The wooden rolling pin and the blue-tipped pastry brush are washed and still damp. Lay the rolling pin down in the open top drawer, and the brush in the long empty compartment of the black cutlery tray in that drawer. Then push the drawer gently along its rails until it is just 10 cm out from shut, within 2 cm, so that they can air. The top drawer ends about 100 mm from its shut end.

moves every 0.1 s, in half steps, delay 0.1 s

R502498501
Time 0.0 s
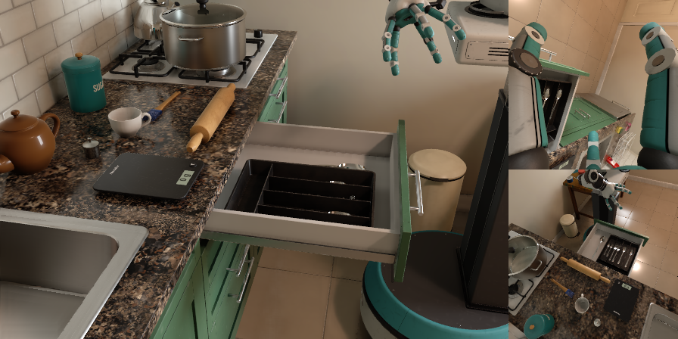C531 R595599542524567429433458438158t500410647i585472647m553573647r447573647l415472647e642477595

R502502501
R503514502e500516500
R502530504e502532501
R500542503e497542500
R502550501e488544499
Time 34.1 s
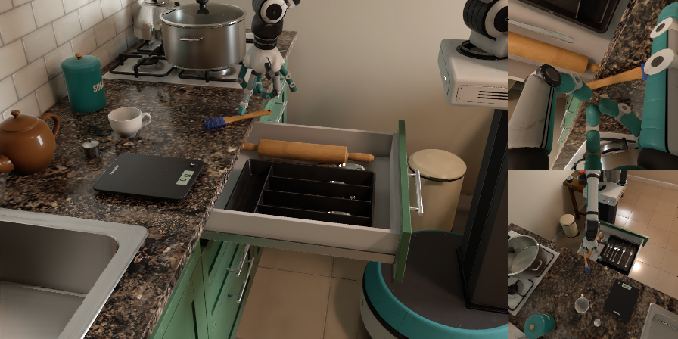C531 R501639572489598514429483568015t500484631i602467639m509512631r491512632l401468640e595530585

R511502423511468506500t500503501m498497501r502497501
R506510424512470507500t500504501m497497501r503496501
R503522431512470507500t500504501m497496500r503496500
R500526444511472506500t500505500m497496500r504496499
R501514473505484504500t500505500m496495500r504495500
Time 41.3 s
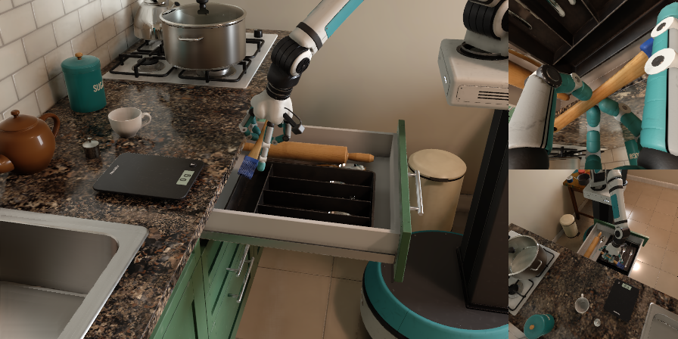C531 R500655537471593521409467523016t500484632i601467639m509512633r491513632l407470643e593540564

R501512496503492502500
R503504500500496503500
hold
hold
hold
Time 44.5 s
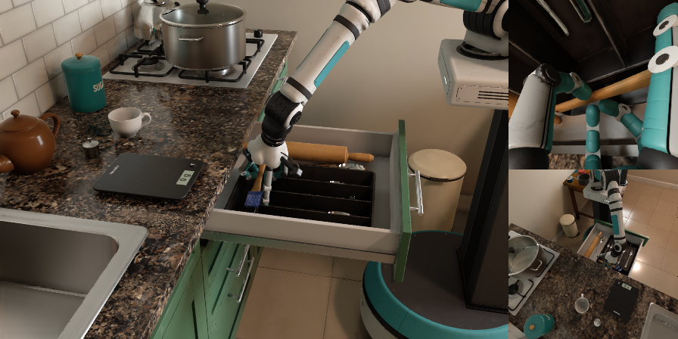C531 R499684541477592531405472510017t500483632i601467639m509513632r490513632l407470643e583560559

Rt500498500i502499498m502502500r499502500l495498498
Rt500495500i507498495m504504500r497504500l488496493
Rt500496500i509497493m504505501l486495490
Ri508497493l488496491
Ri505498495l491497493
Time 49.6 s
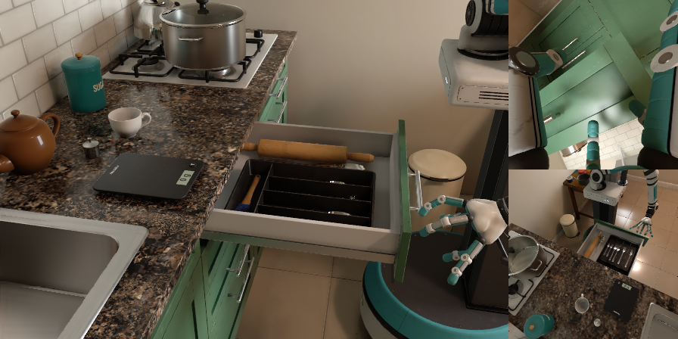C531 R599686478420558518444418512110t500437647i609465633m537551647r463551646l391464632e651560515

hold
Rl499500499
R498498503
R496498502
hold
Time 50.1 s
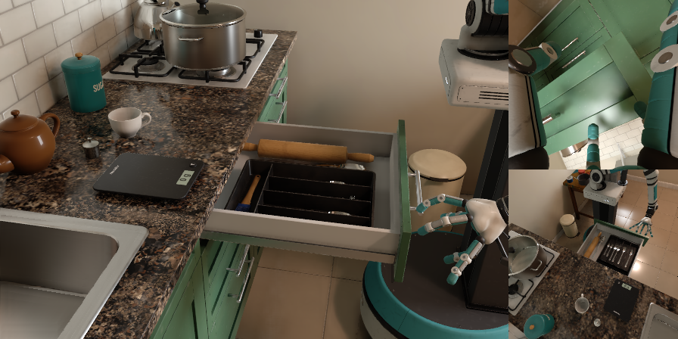C531 R598686478420558518444418512124t500430647i609465633m541556647r459556647l387464629e651560515

hold
hold
R492500504
R484500505
R468498508
R456498511
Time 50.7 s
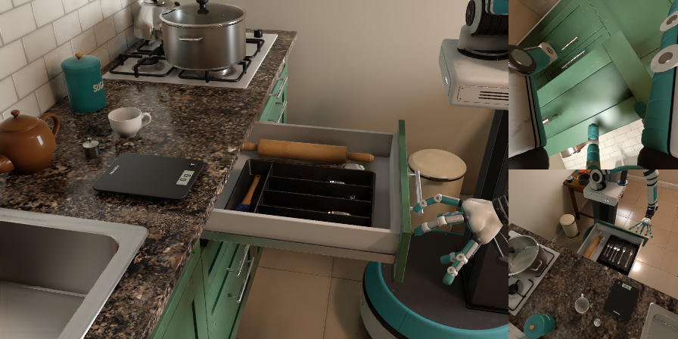C531 R596686478420558518444418512124t500430647i609465633m541556647r459556647l387464629e650560515

R441498515
R424500520500500500500
R413502521m501504500r500503500
R412502523r500504500
R412500523m501504500
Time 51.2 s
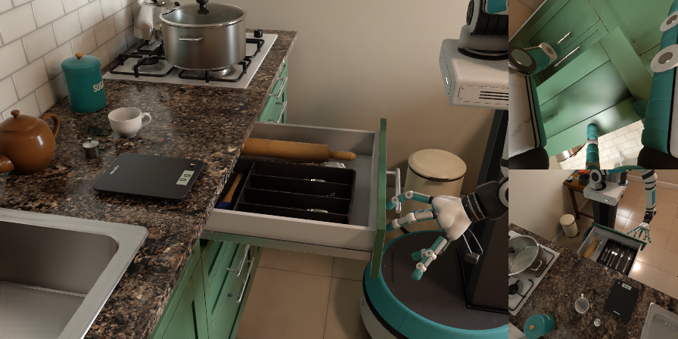C531 R579686482420557518444418512122t500430647i609465633m540555647r459555646l387464629e640559516

R414500522m501504500
R414500522m501504500r500503500
R416500521
R414498522m501504500r500503500
R413498521
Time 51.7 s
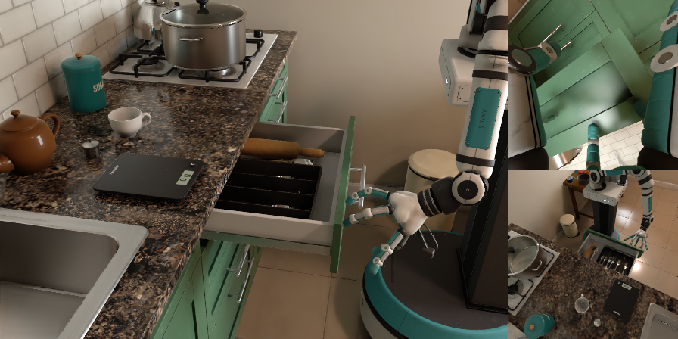C531 R557686487420557518444418512123t500430647i609465633m541556647r459556646l387464629e626560520

R413498521m501504500r499503500
R414498522
R416498521
R416498521
R414498520
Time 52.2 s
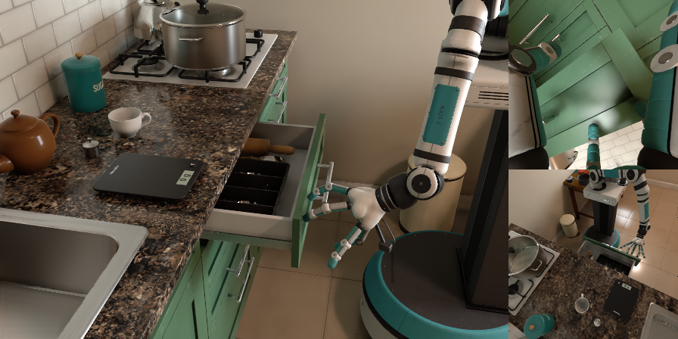C531 R535686492420557518444418512124t500430647i609465633m541556647r460557647l387464629e614563525

R416498521r498503500
R420498522
R427498519
R437496517
R446496514
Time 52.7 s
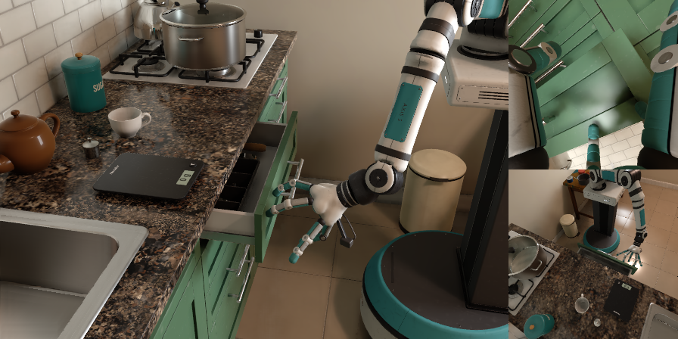C531 R515686496420557518444418512125t500430647i609465633m542557647r459557647l387464629e603567531

R457496513m500503499
R467496510
R474496508r498502500
R480496507r498502500
R484498505m500502500r498502500
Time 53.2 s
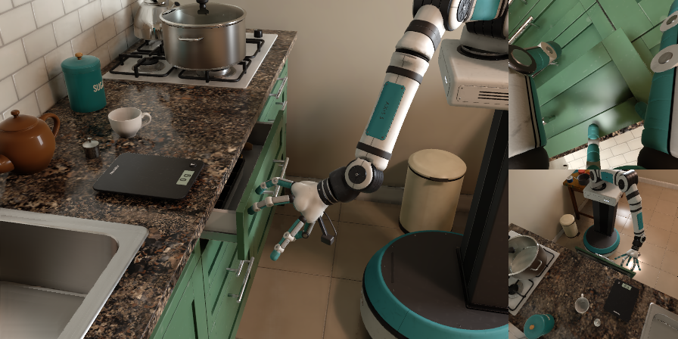C531 R505686498420557518444418512125t500430647i609465633m542558646r459557647l387464629e599570534

R489498504
Rm500502500
Rm500501500
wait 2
R507498501
R516496499m500500501r499501500
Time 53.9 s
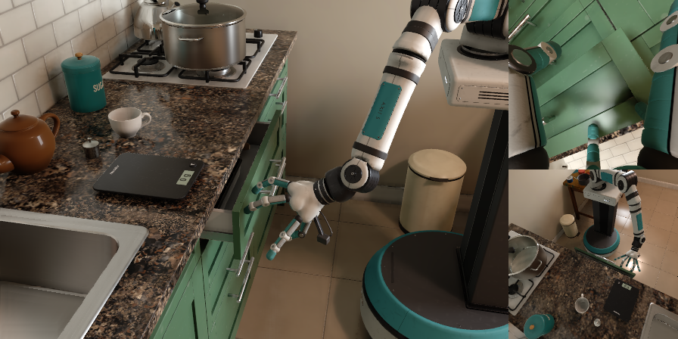C531 R504686499420557518444418512125t500430647i609465633m541558646r458557647l387464629e598571535

R530494493
R546488490m500498500r501499500
R558476487r501498500
R565464485
R565452487
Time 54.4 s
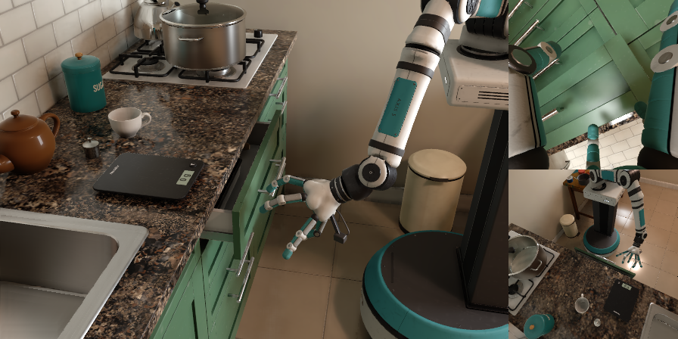C531 R514683496420557518444418512125t500430647i609465633m541557647r458557647l387464629e602566532

R564444489
R556446490
R545454494
R530468498
R518480499
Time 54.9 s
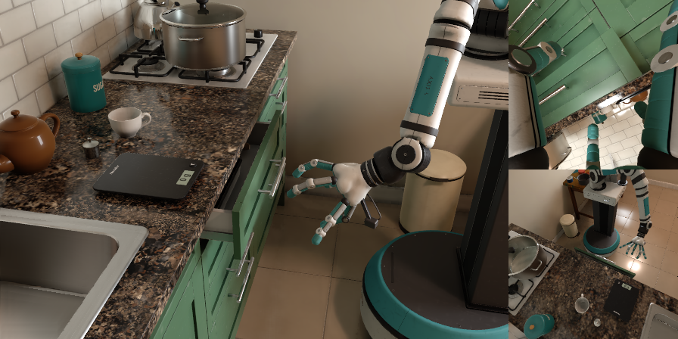C531 R529670493420557518444418512124t500430647i609465633m541556646r458557647l387464629e612552532

R508490499
R503494500
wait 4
R503498502
hold
hold
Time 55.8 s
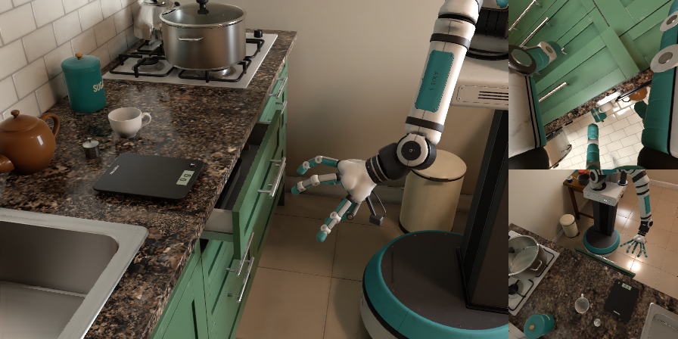C531 R530669493420558518444418512124t500430647i609465633m541556646r458557647l387464629e614550532

hold
hold
hold
hold
hold
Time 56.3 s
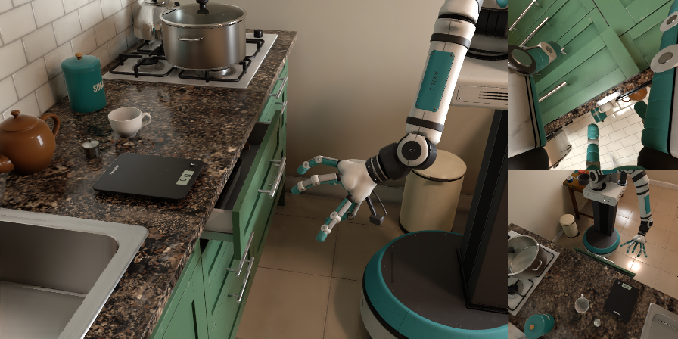C531 R530669493420558518444418512124t500430647i609465633m541556646r458557647l387464629e614550532

hold
hold
hold
hold
hold
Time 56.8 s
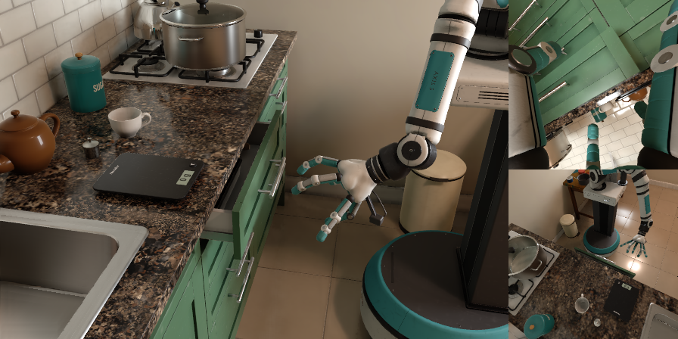C531 R530669493420558518444418512124t500430647i609465633m541556646r458557647l387464629e614550532

done
